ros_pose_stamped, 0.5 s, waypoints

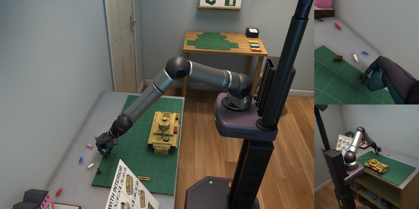R 689 228 40, 0 0 -100, 100 5 0, 0, tips 15 35 124, 16 56 126, 6 44 69, -10 40 61, -21 40 55. Base. Camera 291 1112 1010, 12 -81 -58, -99 -15 0
pose: {position: {x: 0.6888, y: 0.2280, z: 0.0401}, orientation: {x: -0.690, y: -0.724, z: 0.001, w: 0.001}}
gripper: {position: 0.0000}
thumb: {thumb_x: 0.0152, thumb_y: 0.0351, thumb_z: 0.1241}
index: {index_x: 0.0160, index_y: 0.0559, index_z: 0.1257}
middle: {middle_x: 0.0063, middle_y: 0.0437, middle_z: 0.0688}
ring: {ring_x: -0.0096, ring_y: 0.0400, ring_z: 0.0610}
little: {little_x: -0.0206, little_y: 0.0397, little_z: 0.0549}
base: {forward: 0.0000, left: 0.0000, turn_left: 0.000}

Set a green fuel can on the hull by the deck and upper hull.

pose: {position: {x: 0.6873, y: 0.2257, z: 0.0615}, orientation: {x: -0.690, y: -0.724, z: 0.001, w: 0.001}}
thumb: {thumb_x: 0.0169, thumb_y: 0.0481, thumb_z: 0.1202}
index: {index_x: 0.0181, index_y: 0.0427, index_z: 0.1206}
middle: {middle_x: 0.0063, middle_y: 0.0437, middle_z: 0.0653}
ring: {ring_x: -0.0096, ring_y: 0.0405, ring_z: 0.0575}
little: {little_x: -0.0210, little_y: 0.0410, little_z: 0.0520}
base: {forward: -0.0001, left: 0.0000, turn_left: 0.000}
